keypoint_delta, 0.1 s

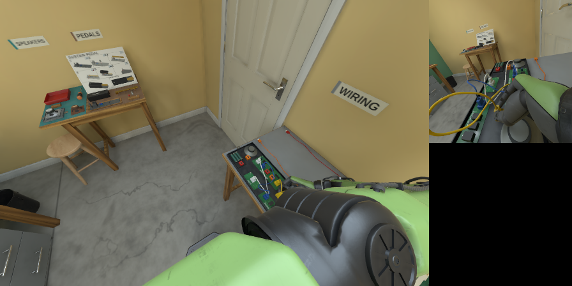R 322 680 238, -66 68 -32, -40 4 91, 3, tips 15 34 124, 16 59 125, 7 45 62, -10 44 56. Base. Head -29 52. Camera 722, 0 78 62, 100 0 0

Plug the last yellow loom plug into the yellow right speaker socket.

R500503499499502504502501496t501525490i505476489m500500500r500500500 B500500500
